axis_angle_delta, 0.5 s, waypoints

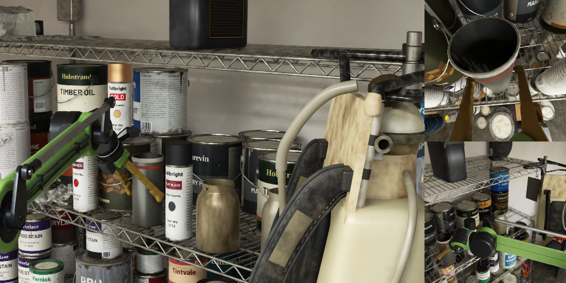R 809 412 1554, 67 4 -74, 7 -100 1, 92. Camera -363 -938 1990, 72 68 -17, 69 -72 1

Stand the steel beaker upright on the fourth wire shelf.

position: -1.4 -0.1 0.9; rotation: -0.67 0.09 0.74 0.6; gripper: 9.6
